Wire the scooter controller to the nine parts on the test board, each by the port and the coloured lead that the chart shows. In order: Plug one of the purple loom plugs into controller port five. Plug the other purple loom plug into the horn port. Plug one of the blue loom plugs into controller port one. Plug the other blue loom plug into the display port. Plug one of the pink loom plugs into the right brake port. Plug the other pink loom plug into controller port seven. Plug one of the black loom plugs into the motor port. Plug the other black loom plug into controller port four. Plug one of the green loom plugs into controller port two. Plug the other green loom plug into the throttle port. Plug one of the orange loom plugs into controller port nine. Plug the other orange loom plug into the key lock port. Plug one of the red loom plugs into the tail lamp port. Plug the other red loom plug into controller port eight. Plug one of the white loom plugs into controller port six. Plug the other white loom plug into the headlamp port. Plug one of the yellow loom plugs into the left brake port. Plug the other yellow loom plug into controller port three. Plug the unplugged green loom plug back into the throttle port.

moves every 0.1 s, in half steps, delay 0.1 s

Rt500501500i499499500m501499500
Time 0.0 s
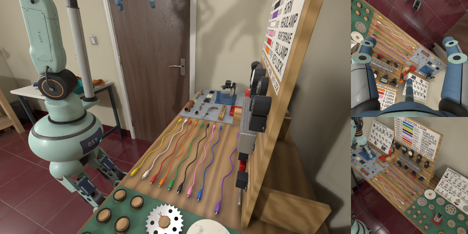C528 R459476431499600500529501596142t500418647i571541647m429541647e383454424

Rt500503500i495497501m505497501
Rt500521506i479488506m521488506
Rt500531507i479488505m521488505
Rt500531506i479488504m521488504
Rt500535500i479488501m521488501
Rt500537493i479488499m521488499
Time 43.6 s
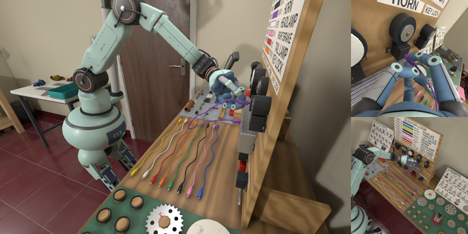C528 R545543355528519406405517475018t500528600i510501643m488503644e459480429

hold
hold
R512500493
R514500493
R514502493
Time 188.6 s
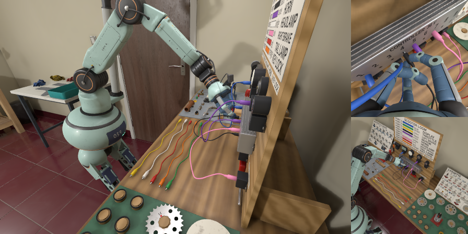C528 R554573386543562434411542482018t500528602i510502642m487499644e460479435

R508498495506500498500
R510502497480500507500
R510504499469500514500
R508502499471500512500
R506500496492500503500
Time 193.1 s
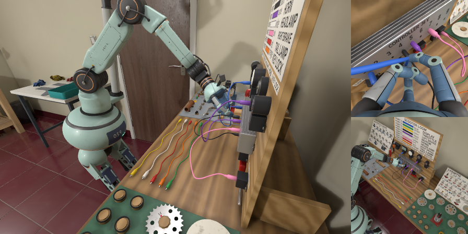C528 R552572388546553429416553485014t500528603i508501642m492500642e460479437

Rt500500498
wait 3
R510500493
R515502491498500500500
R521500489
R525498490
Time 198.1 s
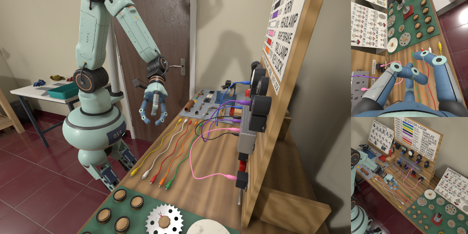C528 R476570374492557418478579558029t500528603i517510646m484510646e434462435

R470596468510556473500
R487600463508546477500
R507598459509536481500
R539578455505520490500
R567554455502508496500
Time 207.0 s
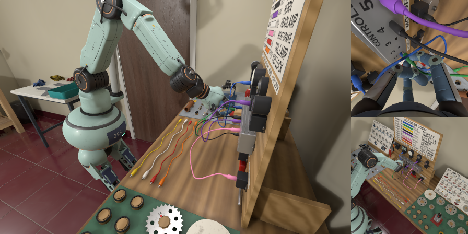C528 R555573401579558522446547570018t500528601i512501643m489499643e450476418

R522506493498498500500
R524506494
R518502497500500498500
R510500497
R506500496
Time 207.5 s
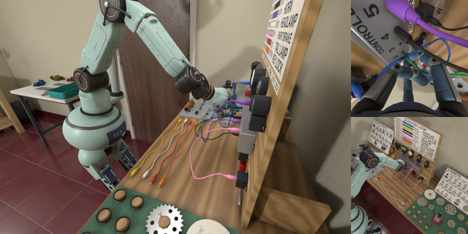C528 R559574399579558522446547570017t500528601i511501643m490500642e453479417

R506500496
hold
hold
hold
hold
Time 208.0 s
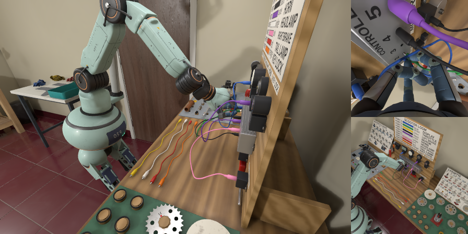C528 R560573399579558522446547570017t500528601i511503644m491501643e454480416

R502498498
hold
R504498496
hold
hold
hold
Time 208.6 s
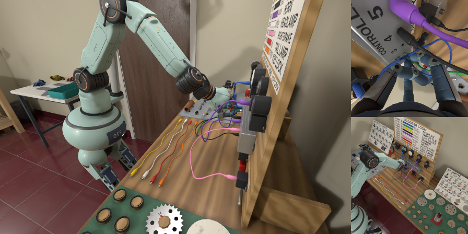C528 R560573399579558522446547570017t500528601i511504644m490501643e454480416

R504498496
R502496494
R501496492
R501496492
R502498494
R498498498
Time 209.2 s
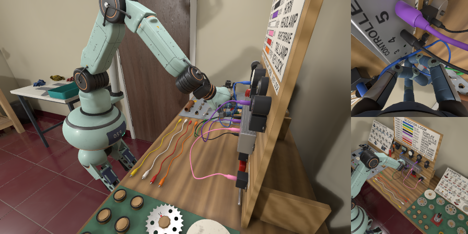C528 R560572397579557522446547570010t500528601i506503642m495499640e453479416

Rt500500501
hold
Rt500500501
Rt500500501
hold
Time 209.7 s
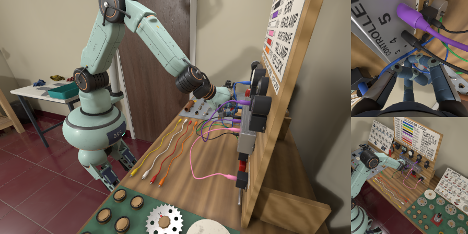C528 R560572397579557522446547570010t500528602i506502642m496499640e453479416

Rt500500499
hold
hold
hold
hold
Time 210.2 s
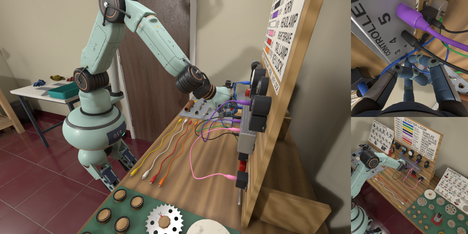C528 R560572397579557522446547570010t500528601i506502642m496499640e453479416

Rt500500501
hold
Rt500500501
hold
hold
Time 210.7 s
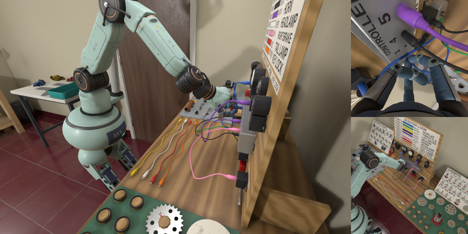C528 R560572397579557522446547570010t500528602i506502642m496499640e453479416

Rt500500499
Rt500500498
hold
hold
Rt500500501
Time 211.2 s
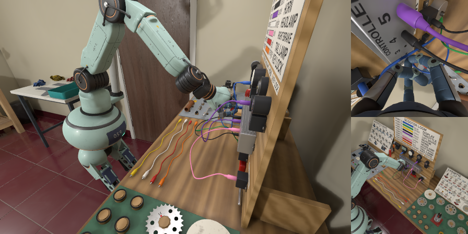C528 R560572397579557522446547570010t500528600i506502642m496499640e453479416

R490498503
R469496512t500500502
R453496519
R447494522
R447496522
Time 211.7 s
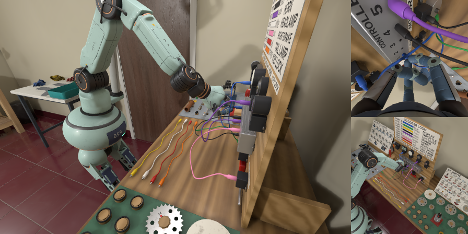C528 R554571400579557522446547570010t500529602i506502642m496499640e450476417

R447496522t500500499
R449496521t500499498
R449496521
R447496522
R447496522
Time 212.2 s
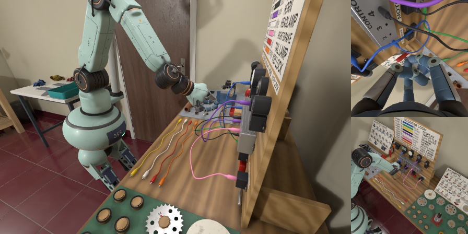C528 R540570406579557522446547570010t500528601i506502642m496499640e441469422

R449496521t500501501
R449494523
R459496519t500501502
R481498509t500500501
hold
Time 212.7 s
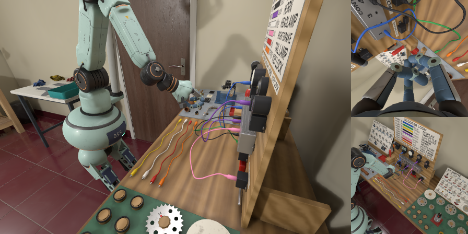C528 R526569412579557522446548570010t500529602i506502642m496499640e433463426

Rt500500499
R500502500t500500498
hold
hold
Rt500500501i511507505m488511507
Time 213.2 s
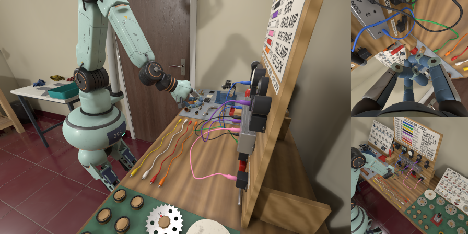C528 R526569412579558522446547570010t500528600i506502642m496499640e433463426

hold
Rt500500502
Rm494504502
hold
hold
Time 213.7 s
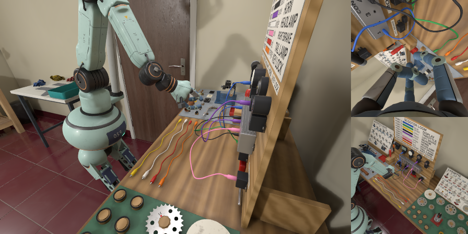C528 R526569412579558522446547570028t500528602i516509646m484509647e433463426

Rt500500499
Rt500500498
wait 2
Rt500500501
hold
R496500502t500500502
R483502513500500502500t500500501
R466508528496500506500
R448516534481498517500
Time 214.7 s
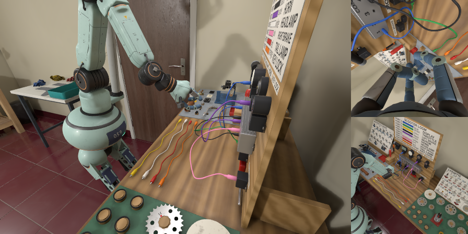C528 R524569413578558522446547570029t500529602i516509647m484510647e432462427

R438522532466496528500
R444528530454492535500
R456532525446490538500
R470536524442486536500
R478540526442484536500
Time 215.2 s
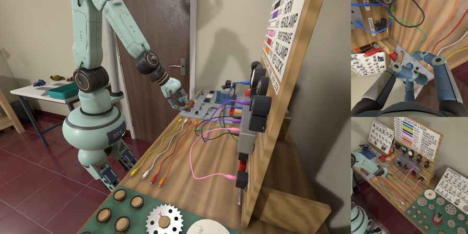C528 R510576421560580502430551550029t500529602i517509647m484510647e421457436

R486546527440482536500
R492550527440480534500
R500550524438480530500
R503546520438480526500
R505544516438482524500
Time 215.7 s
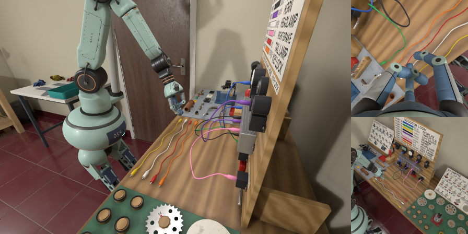C528 R506588426536585462410542509029t500529602i517509647m483510647e435462443

R509542509439486520500
R520534499439488516500
R532524492437490510500
R541514489436494502500
R551508488436498496500
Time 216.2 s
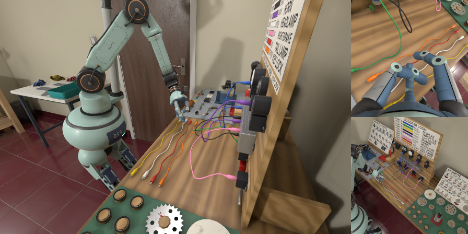C528 R510596427530558424405520478029t500529602i517509647m483510647e461480458

R571504485449504489500
R591502478463506484500
R596500463479504487500
R589502456
R561504452
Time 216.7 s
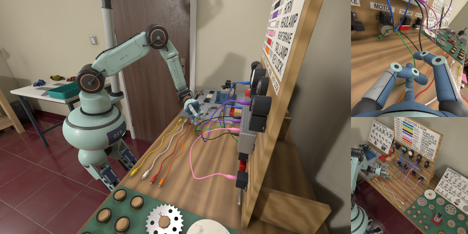C528 R531596421529520406405516474029t500528602i517509647m483510647e478505464

R535504454
R514504471
hold
R500500498500500500500
hold
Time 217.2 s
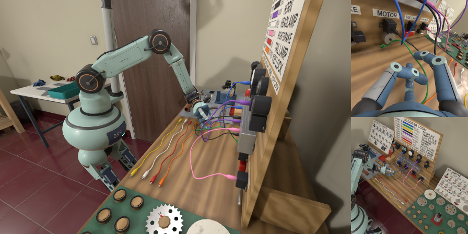C528 R539597413530519406405517474029t500529602i517509647m483510647e481509458

hold
R499502488
R499506478
R500508472
R500508474
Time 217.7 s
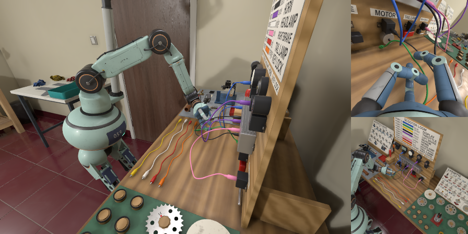C528 R539598410529519406405517474029t500529602i517509647m483510647e481509457

R499506480
R499504484
R499502492
hold
hold
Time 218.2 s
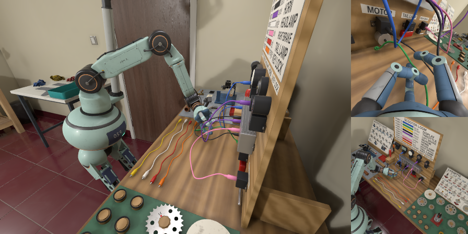C528 R539599405529519406405517474029t500528602i517509647m483510647e482510454

Ri491495500m508495500
Ri482490490m518490490
Ri482490489m518490489
Ri485491489m516491489
Ri488494490m512494490
hold
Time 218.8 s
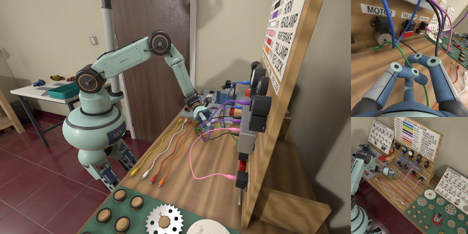C528 R539599405529519406405517474011t500528602i506500641m494500641e482510454

hold
hold
Rt500500499
Rt500500498
hold
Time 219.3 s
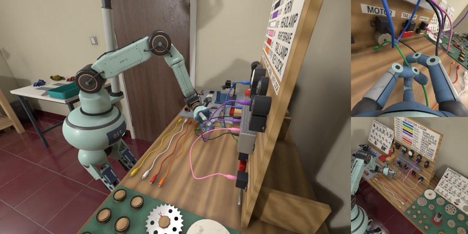C528 R539599405529519406405517474011t500528602i505497639m495497639e482510454

hold
Rt500500501i503508506m496508506
Ri511513508m489512508
Rt500500502
hold
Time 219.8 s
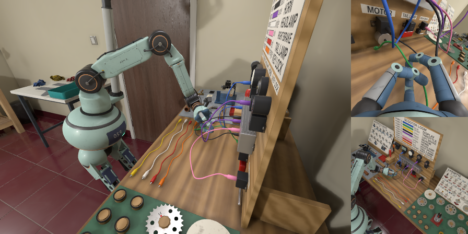C528 R539599405529519406405517474019t500529602i510505645m489505645e482510454

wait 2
Rt500500499
Rt500499498
hold
Rt500500499
hold
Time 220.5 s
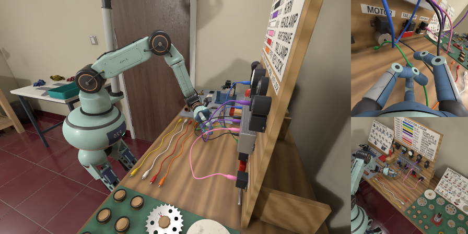C528 R539599405529519406405517474027t500528601i516509647m484509647e482510454

Rt500500501
hold
R503500508t500500502
R507500514
R509498515
R507498512
hold
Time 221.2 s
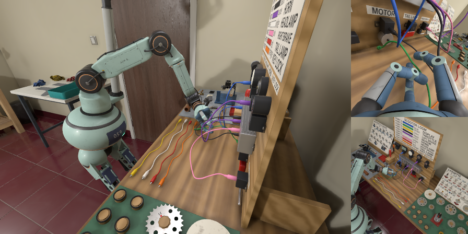C528 R541599408529519406405517474028t500528603i516509647m484509647e482511455

hold
hold
hold
R500500502
R502500504
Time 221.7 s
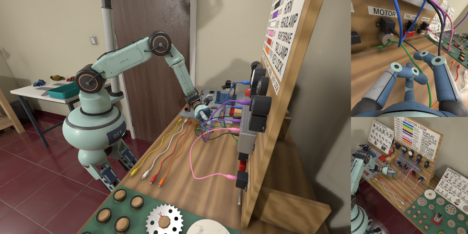C528 R541599408529519406405517474028t500528603i516509647m484509647e482511456

hold
hold
hold
hold
Ri492495500m509495500
Ri482490490m518490490
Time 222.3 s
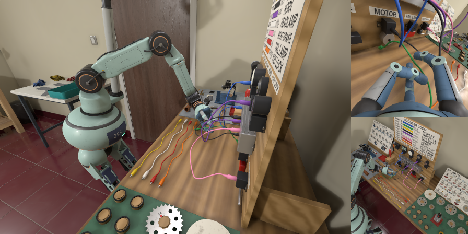C528 R541599409529519406405517474028t500528603i516509647m484509647e482511456

Ri482490489m518490489
Ri485491489m514492490
Ri485494489m514494489
hold
Rt500500498
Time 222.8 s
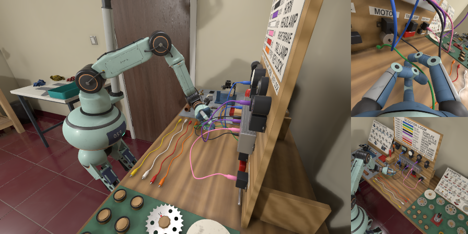C528 R541599409529519406405517474013t500528603i508499642m493499642e482511456

hold
hold
hold
hold
Rt500500501
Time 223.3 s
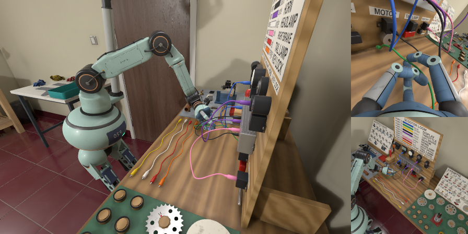C528 R541599409529519406405517474013t500528601i507497640m493497640e482511456

hold
R494498502
R484496507t500500501
R477490516
R474486526t500500499
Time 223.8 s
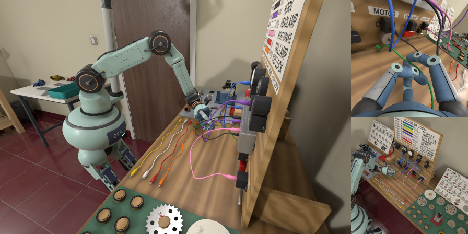C528 R539599409529519406405517474013t500528602i507497640m493497640e481510456

R468482532t500500498
R462478535
R460476533
R458476533t500500501
R458476531
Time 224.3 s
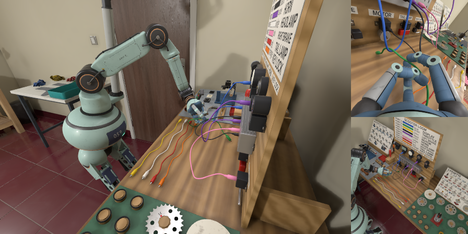C528 R530593418530519407405517473013t500528601i507497640m493497640e477503461

R456476531t500500502
R458478529t500500501
R464482525
R469486518
R475488514t500500499
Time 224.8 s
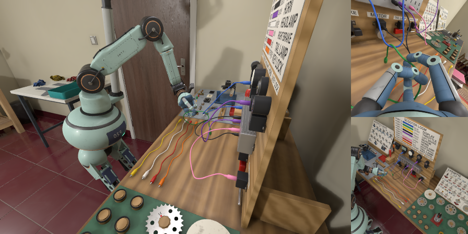C528 R519587426530520407405517473013t500528603i507497640m493497640e471495467

R483492509t500500498
hold
R498500500
Rt500500501
hold
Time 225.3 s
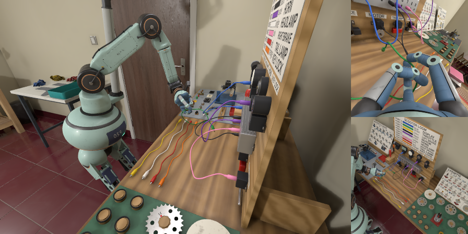C528 R515586428530519406405517473013t500528600i507497640m493497640e469493468

Rt500500502
hold
hold
hold
R494494504t500500499
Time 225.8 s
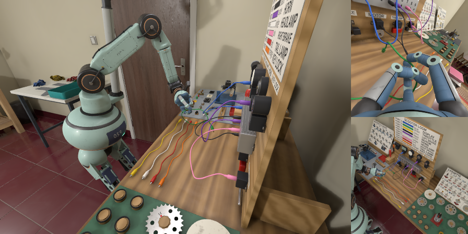C528 R515586428529519406405517474013t500528603i507497640m493497640e469493468

R487486509t500500498
R481478511
R477474514
R475472516
R475472516t500500501
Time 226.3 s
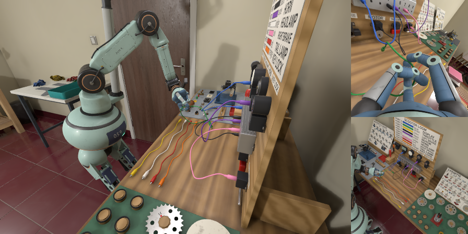C528 R511581430530520407405517473013t500528601i507497640m493497640e466489469

R475472516t500500502
R475470516
R475470516
R477472514
R479476511t500500499
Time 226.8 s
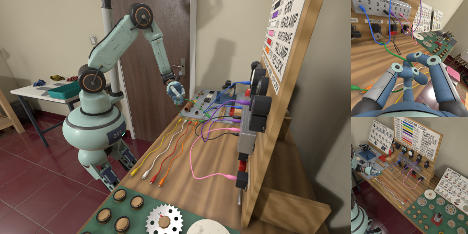C528 R505573435530520407405517473013t500528603i507497640m493497640e459482470

R483478511t500500498
R487484509
R488488507
hold
Rt500500501
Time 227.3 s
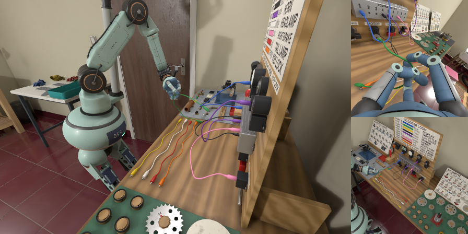C528 R500568438530520407405517473013t500528601i507497640m493497640e454478470

Rt500500502
hold
hold
R494502506
R489506515t500500499
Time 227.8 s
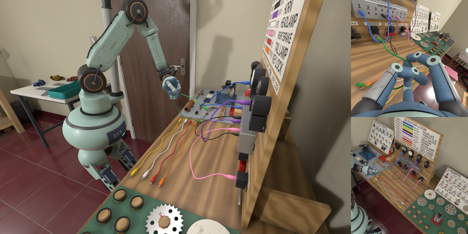C528 R500568438529519406405517474013t500528603i507497640m493497640e454478470

R484508523t500500498
R482512527
R480514531
R480516533
R480516531t500500501
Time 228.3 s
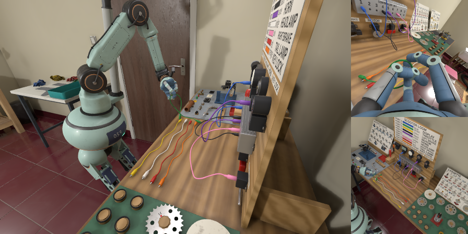C528 R496571444530519407405517473013t500528601i507497640m493497640e454479476

R480514531t500500502
R484510529
R486510525
R489508521
R493506515t500500499
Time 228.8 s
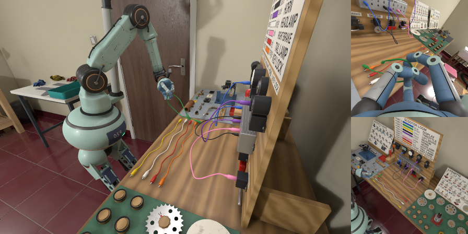C528 R491574452530519407405517473013t500528603i507497640m493497640e453482482

R497502508t500500498
hold
hold
hold
Rt500500501
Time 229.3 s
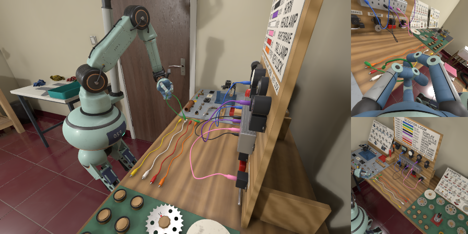C528 R490575454530520406405517473013t500529601i507497640m493497640e453483484

Rt500500502
hold
hold
hold
Rt500500499
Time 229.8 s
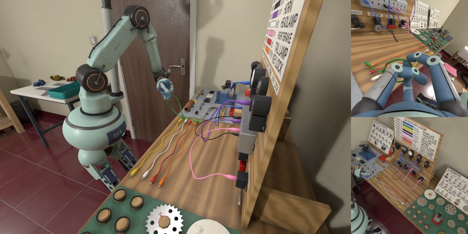C528 R490575454530520406405517474013t500528603i507497640m493497640e453483484

Rt500499498
R504494498
R510486497t500500499
R514480497
R518476497t500500501
